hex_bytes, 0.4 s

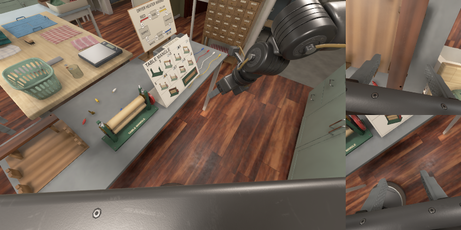R 183 385 372, -23 91 36, 85 0 53, 64. L -741 521 288, 0 100 0, -80 0 60, 84. Base. Camera 693, 0 83 56, 100 0 0

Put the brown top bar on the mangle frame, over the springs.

8008008008008008006B68118079998008008003BA800800800
